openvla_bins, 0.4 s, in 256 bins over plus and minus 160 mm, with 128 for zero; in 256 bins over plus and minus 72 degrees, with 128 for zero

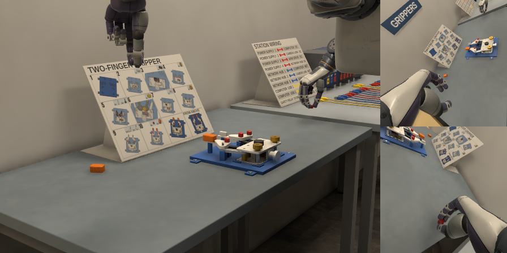R 444 -82 1831, 2 97 24, -99 5 -11, 9, tips 15 34 125, 24 57 126, 7 58 126, -9 40 62, -21 39 56. L -105 -133 980, 1 97 23, 19 23 -95, 29, tips 15 -25 124, 24 -69 125, 7 -69 125, -10 -41 66, -21 -39 59. Base. Camera 1233, -2 -97 -24

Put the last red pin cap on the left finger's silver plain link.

85 125 70 128 128 128 0 128 128 128 128 128 128 128 128 128 128 128 128 128 128 128 128 128 128 128 128 128 77 128 128 128 128 128 128 128 128 128 128 128 128 128 128 128 128 128 128
